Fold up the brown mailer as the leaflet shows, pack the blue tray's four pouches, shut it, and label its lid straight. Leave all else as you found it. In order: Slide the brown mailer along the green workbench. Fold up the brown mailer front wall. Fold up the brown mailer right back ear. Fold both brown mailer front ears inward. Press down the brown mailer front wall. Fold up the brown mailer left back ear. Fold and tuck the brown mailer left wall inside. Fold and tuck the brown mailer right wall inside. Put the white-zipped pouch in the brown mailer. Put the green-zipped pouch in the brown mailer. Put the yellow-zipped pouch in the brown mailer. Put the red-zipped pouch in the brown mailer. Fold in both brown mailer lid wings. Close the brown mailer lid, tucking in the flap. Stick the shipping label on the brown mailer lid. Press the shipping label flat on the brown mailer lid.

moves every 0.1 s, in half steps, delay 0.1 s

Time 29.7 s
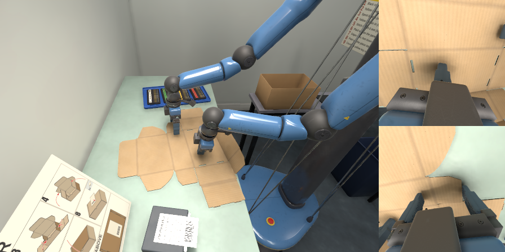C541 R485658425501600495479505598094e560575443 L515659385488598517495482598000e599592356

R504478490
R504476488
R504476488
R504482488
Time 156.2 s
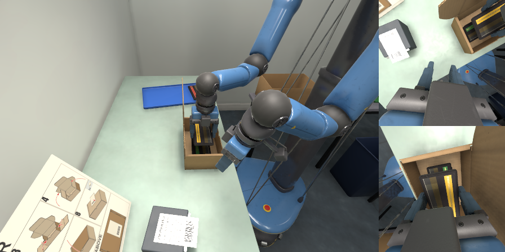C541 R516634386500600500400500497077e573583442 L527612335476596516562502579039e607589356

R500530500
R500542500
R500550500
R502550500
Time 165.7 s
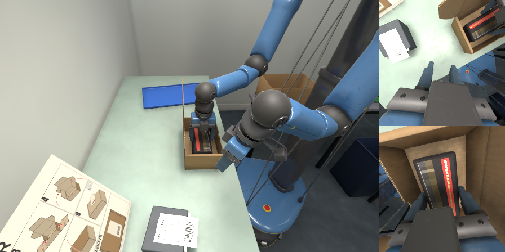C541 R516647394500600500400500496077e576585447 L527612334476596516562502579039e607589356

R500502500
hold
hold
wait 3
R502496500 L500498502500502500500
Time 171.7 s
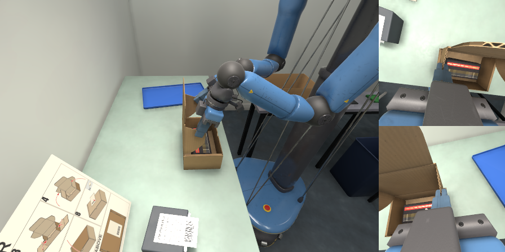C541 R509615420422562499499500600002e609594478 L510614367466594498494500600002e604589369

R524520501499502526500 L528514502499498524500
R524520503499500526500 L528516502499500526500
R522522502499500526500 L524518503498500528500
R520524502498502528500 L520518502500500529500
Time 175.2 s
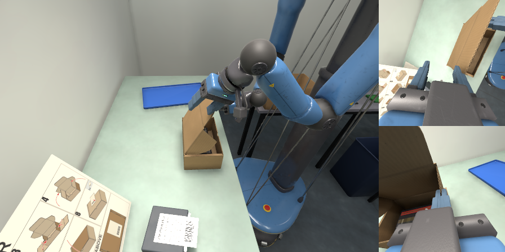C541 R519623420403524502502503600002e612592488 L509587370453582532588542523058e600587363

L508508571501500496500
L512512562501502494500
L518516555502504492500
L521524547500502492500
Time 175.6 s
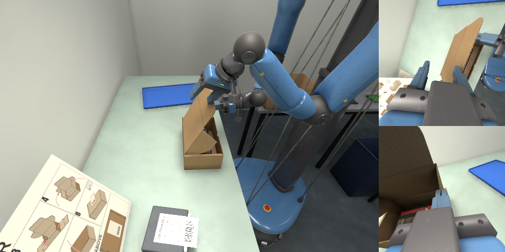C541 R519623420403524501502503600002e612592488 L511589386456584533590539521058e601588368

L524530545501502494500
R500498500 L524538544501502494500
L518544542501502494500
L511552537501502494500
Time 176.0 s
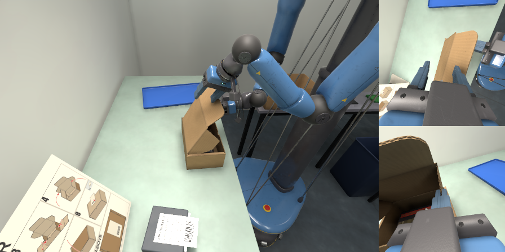C541 R519624420403524502503504600003e612592488 L516595396461586533592534519057e605589371

L507556528504502493500
L501552516503502495500
L498542508503502496500
L500516502
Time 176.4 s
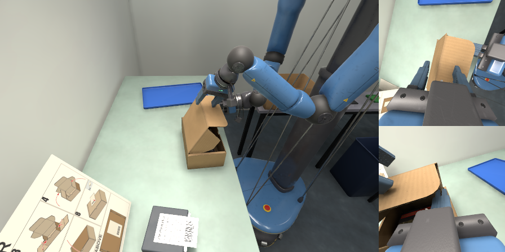C541 R519624420403524502503505600003e612592488 L517605401466587535594530517057e608590372

L502490500
L500472500
R499498496504498501523 L498464500
L494466499
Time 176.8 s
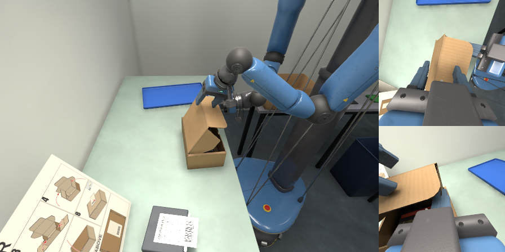C541 R519623420403525502503504600003e612592488 L517604402467588535594529517058e607590372

L494472499500500500500
L496484499
R502498500500500498500
R518494502502498482500
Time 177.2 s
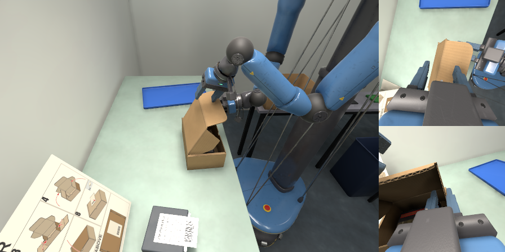C541 R519623420403524501502503600026e612592488 L517599402467588535594528517058e604589373

R531492506505492466507
R533494521507480455500
R527498536508472449511
R518500540509466455500
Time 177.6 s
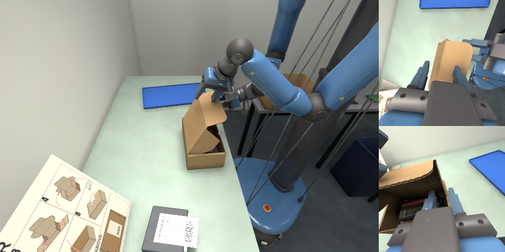C541 R524622422411546495495500600033e616591494 L516598402467588535594529517058e604589373

R508502540509464463500
R501506535510462469510
R496510522511456476500
R491510513511452478509
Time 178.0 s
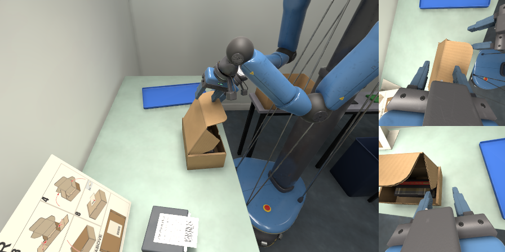C541 R526623431433571479468499595054e629588492 L517598402467588535594529517058e604589373

R484514501512444480500
R474518487515430487500
R470522478516420489508
R468526475516414489500
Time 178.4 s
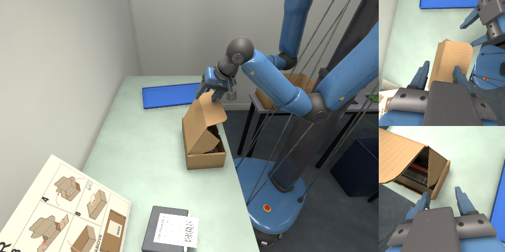C541 R522626431457582462431497572063e622592479 L517598402467587535594529517058e604589373

R466526475516414491508
R468522477516420493500
R475522483513434495500
R485526491509458496500
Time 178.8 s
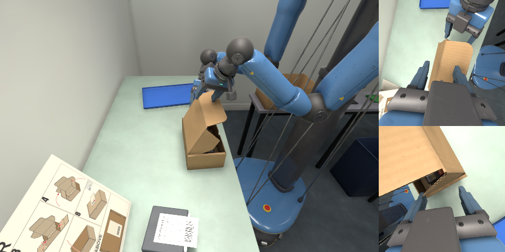C541 R515631426491589455401498516079e597594471 L516598402467588535594528517058e604589373

R495528497505480497500
R498528500
R500528500
R500528500
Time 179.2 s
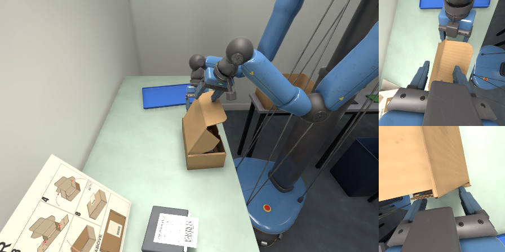C541 R513638425503591458400500495079e588592469 L516598402467588535594529517058e604589373

R500520500
R502520500
R500520500502500502500
R500520500502500502503
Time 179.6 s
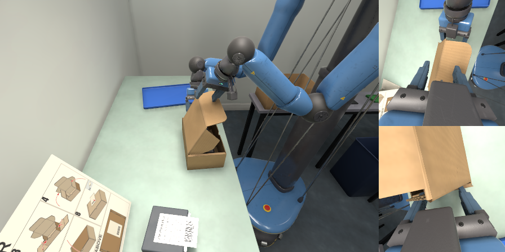C541 R513640425503590457400501495078e588592469 L517598402467587535594529517058e604589373

hold
hold
hold
hold
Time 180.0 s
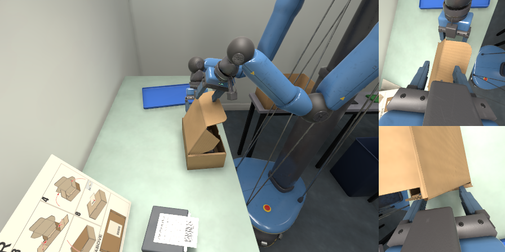C541 R513640425504590457400502494081e587592469 L517598402467588535594529517058e604589373

hold
hold
hold
L494502499
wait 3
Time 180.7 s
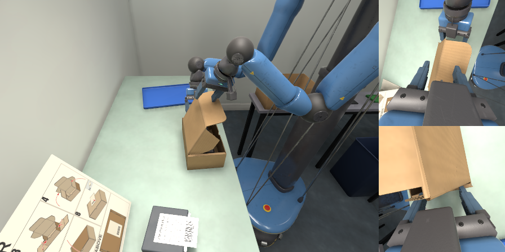C541 R512640425504590457400502494081e587592469 L517598402467588535594529517058e603589373

L502512502500494500500
L505522503500490500500
L505532505500492500500
L499538504
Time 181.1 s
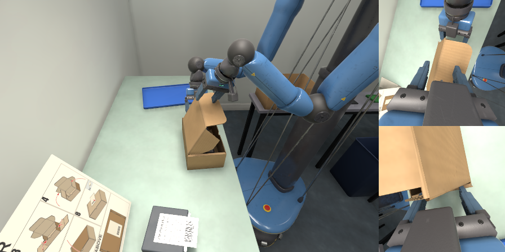C541 R512640425504590457400502494081e587592469 L518601402465587534593529521058e607590373

L493542503
L487542502
L484540501
L484540501
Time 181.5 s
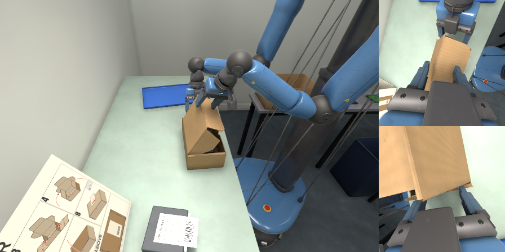C541 R513640425504590457400502494081e587592469 L517609402465588533593529522058e609590372

L485538501
L490532500
L492520498
hold
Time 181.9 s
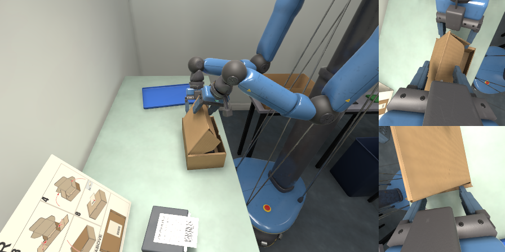C541 R513640425504590457400502494081e587592469 L515616402465588534593528522058e610591372

hold
hold
L504514501500500500500
L512528502
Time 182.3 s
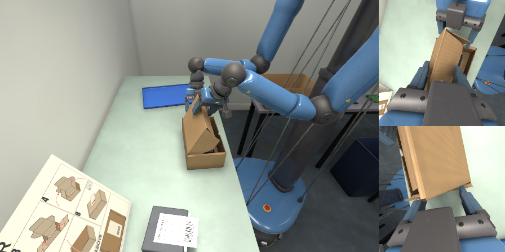C541 R513640425504590457400502494081e587592469 L514617402465588534593529522058e610591372

L518536502
L520538502500498502500
L520538502499494514500
L518534500497488526500
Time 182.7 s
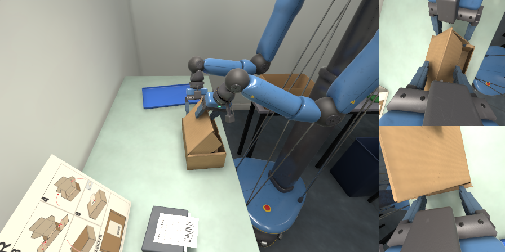C541 R513640425504590457400502494081e587592469 L518622403464587533593530523060e616592372

L519534498495484534500
L519528498497484534500
L520520502499494514500
L523516509502504490500
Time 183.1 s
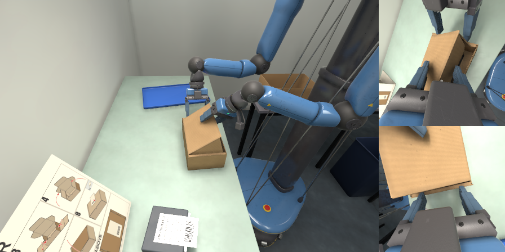C541 R513640425504590457400502494081e587592469 L522629403441576526580552530060e634594369

L524514515505512466497
L525512517505518454500
L524520513504518460500
L521532506504514472500
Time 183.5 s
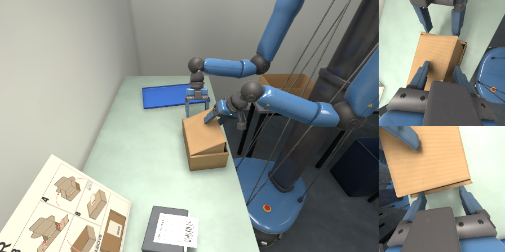C541 R513640425504590457400502494081e587592469 L528631405458585531590535525058e629594370

L514534501503506484500
L508532500502502492500
L504526501
L500520500
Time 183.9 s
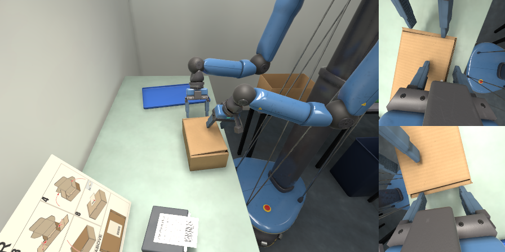C541 R513640425504590457400502494081e587592469 L531638406471589535595523520058e626594370

hold
hold
hold
R500500500 L499488494
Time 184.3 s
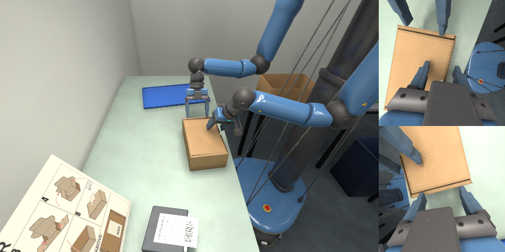C541 R513640425504590457400502494081e587592469 L531640406472589535595523520058e626594370

R500482500503504505494 L501472484
R498454500502512502500 L501452476
R495436503501524496477 L504440470
R490442510502546490500 L505446475
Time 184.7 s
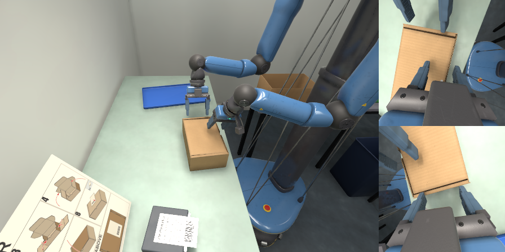C541 R512635425502591458400501498081e588593469 L531634402472589535596522520057e626594370

R485458515501566484460 L504464480502498498500
R482470519500576482500 L503488474511484494500
R482474519502578480468 L502506460520468490497
R482476519502578480500 L501514445531456486500
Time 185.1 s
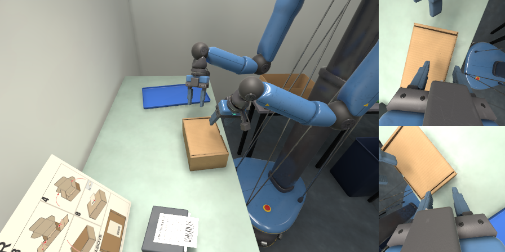C541 R510625428493591460410512543042e589593469 L532626396472589537595519526057e626594369

R484474517502580480481 L499514433538446483500
R486474518502578480500 L494512427540442482500
R486478518500572482490 L487508424542442484495
R487484514501558486500 L481506421544442484500
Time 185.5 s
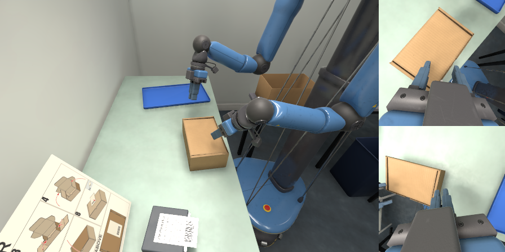C541 R506619432485594468453522586008e587592469 L532629382466580549578496562054e630594368

R492488511500542490500 L476504416544442484497
R497492505499522494500 L471500411545444487500
R500498502 L470496404547444489500
L469494398547446489500
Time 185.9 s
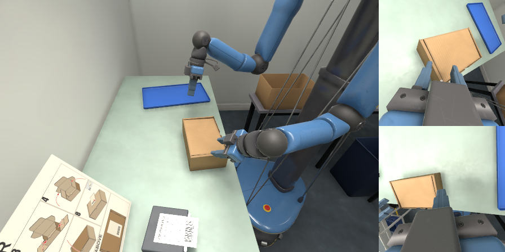C541 R504616435483595473486525596000e585592468 L526629363451566556542462582046e627594366

L468492394549448489495
R500500500 L469490390553448490500
L470490384553450492500
L473490378555454493500
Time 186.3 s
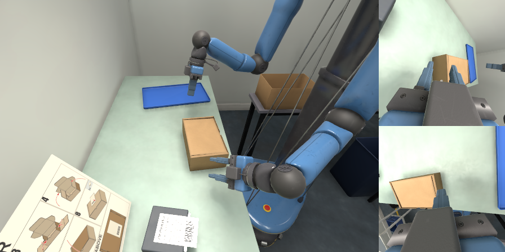C541 R504616435483595473486524596000e585592468 L519627336430546554501425566041e619592355

L476490375557456491496
L480492378556458493500
L485494389552464494500
L489496410542472494500
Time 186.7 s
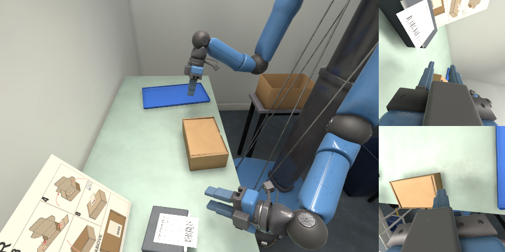C541 R504616435483595473486525596000e585592468 L514625312417530546482406530037e613588344

L494496438530480494500
L498498469515490497500
L500500492504496499500
hold
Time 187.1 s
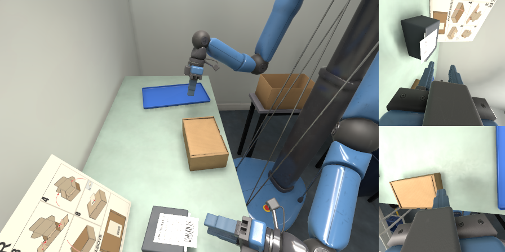C541 R504616434483595473486524596000e585592468 L513625297411523540476403503037e609584335

hold
hold
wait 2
L502498500
hold
